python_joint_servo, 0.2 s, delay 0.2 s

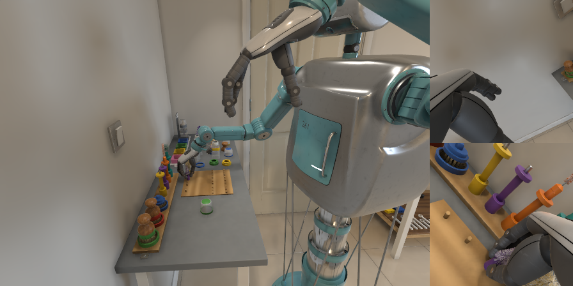R joints 15 34 -5 88 31 -60 6, 502 -391 32, 0 0 -100, 100 -3 0, 9, tips 15 33 124, 24 56 126, 6 57 125. L joints 108 53 -56 121 86 -110 63, 396 231 491, 0 0 -100, -100 0 0, 96, tips 15 12 123, 21 -106 124, 4 -106 125. Torso joints 412. Base. Camera 550 569 570, -18 -91 -37, -98 22 -5
right.servo_j([0.253, 0.585, -0.095, 1.537, 0.538, -1.043, 0.101])
right.gripper.move(0.009)
right.move_thumb(0.015, 0.033, 0.124)
right.move_index(0.024, 0.056, 0.126)
right.move_middle(0.006, 0.057, 0.125)
left.servo_j([1.877, 0.926, -0.985, 2.109, 1.496, -1.913, 1.100])
left.gripper.move(0.096)
left.move_thumb(0.015, 0.012, 0.123)
left.move_index(0.021, -0.106, 0.124)
left.move_middle(0.004, -0.106, 0.125)
torso.move(0.412)
base.move(0.000, 0.000, 0.000)

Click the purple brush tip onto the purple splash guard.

right.servo_j([0.292, 0.647, -0.061, 1.693, 0.580, -1.227, 0.158])
right.gripper.move(0.000)
right.move_thumb(0.017, 0.042, 0.121)
right.move_index(0.023, 0.049, 0.123)
right.move_middle(0.005, 0.051, 0.122)
